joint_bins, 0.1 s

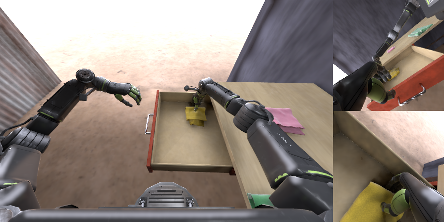R joints 70 17 -76 38 65 -64 23, 644 -202 693, -34 0 -94, 94 -2 -34, 40, tips 15 19 124, 21 74 125, 4 74 125, -12 75 122, -27 76 109. L joints 57 45 -46 79 122 -79 -69, 499 164 879, -1 -44 -90, 3 90 -44, 31, tips 15 -24 124, 21 -70 125, 4 -70 125, -12 -70 121, -28 -72 110. Torso joints 311. Base. Head 0 49. Camera 102 1 1277, 66 0 -75, 0 -100 0

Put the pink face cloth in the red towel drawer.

128 130 128 132 128 129 130 107 128 128 128 128 128 128 128 128 128 128 128 128 128 128 128 128 128 128 128 128 128 128 84 128 128 128 128 128 128 128 128 128 128 128 128 128 128 128 128 128 128 128 128 128
